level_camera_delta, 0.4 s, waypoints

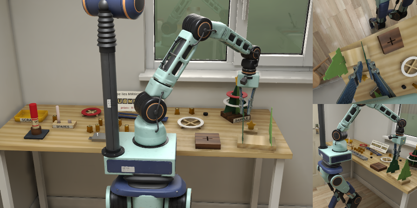R 418 678 1635, 0 100 0, -98 0 21, 19. Base. Camera 1658, 0 37 93, 100 1 0

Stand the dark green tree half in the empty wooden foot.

R500499500500499499481 B500500500
